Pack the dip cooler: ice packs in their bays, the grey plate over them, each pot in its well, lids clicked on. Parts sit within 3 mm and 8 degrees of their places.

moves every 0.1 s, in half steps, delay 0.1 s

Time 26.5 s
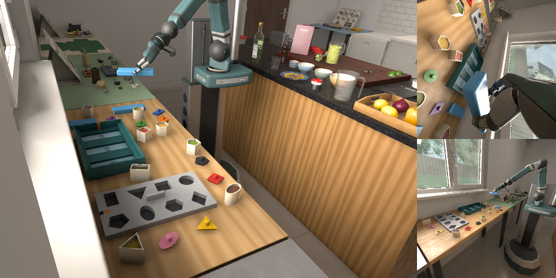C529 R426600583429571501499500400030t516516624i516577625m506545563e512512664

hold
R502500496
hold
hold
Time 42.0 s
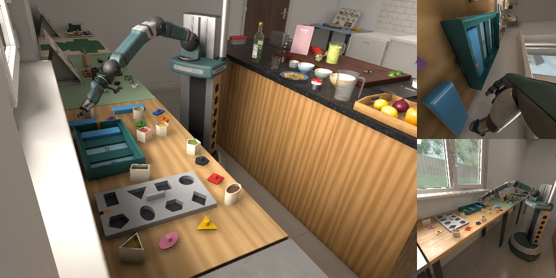C529 R368642555429568483522500403043t515507625i516586626m506544574e438565660

R486540508
R498522501
hold
hold
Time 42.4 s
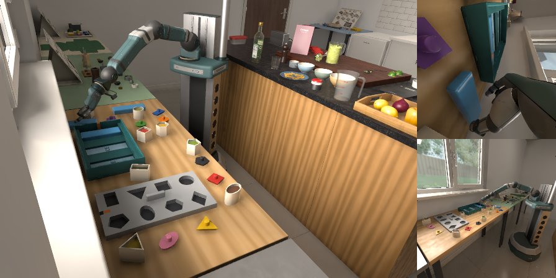C529 R364650558428568485520500402043t515507625i516586626m506544574e435570659

hold
R500500500
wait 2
R500514500
R500528500t500504500i500496500
R500536500
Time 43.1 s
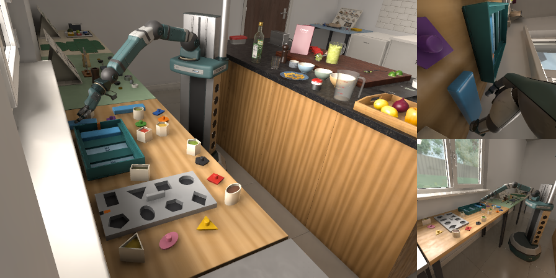C529 R364651558428568485520500402043t515507625i516586626m506544574e435571659

R500532500t500504500
R500518500t500504500i500496500
Ri500496500
Rt500503500i500495500
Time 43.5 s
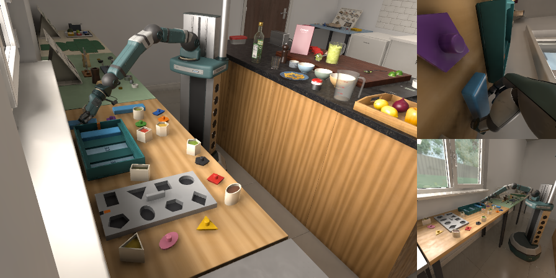C529 R364657558428568485520500402036t515511625i516582626m506544574e435575658

Rt500503500i499500500
Rt500504500
Ri500495499
Rt501510499i502486498m500500497
R500496500t501517497i502479496
R500478500t501519497m500500497
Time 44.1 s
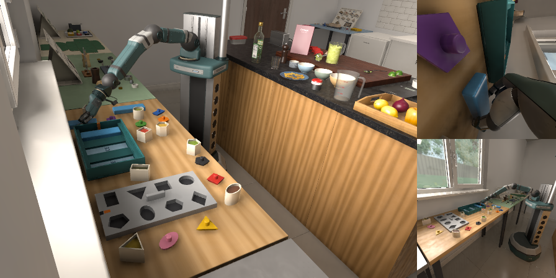C529 R364657558428568485520500402031t515515625i515578625m506544573e435575658

R501452502t501521496i502480496m500500497
R502422506m500500497
R504400512m500500497
R509400538500502500500i502479496m500500497
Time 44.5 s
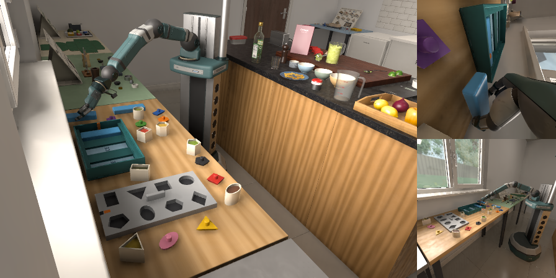C529 R364646559428568485520500402030t516516624i516577625m506544569e436568660

R516410563500504500500
R522422581500504500500i501479496m500500497
R522430589500504500500
R520434593502506499500m500500497
